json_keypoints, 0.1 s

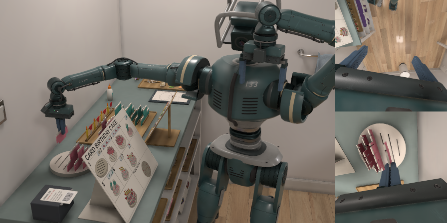R 340 -691 164, 0 0 -100, 34 -94 0, 2. L 313 161 540, 0 0 -100, 0 100 0, 110. Base. Camera 1486 559 1001, -77 -48 -42, -53 85 -1
{"right": {"points": [340.2, -690.8, 283.6, 336.6, -680.6, 163.6, 344.0, -701.2, 163.6]}, "left": {"points": [313.1, 161.4, 660.2, 313.2, 226.2, 540.1, 313.4, 96.2, 540.3]}, "base": [0.0, 0.0, 0.000]}

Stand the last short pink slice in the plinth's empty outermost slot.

{"right": {"points": [353.2, -715.6, 260.6, 349.7, -706.9, 140.5, 356.5, -725.7, 140.6]}, "left": {"points": [313.8, 161.2, 659.7, 313.8, 226.0, 539.7, 313.9, 96.0, 539.8]}}
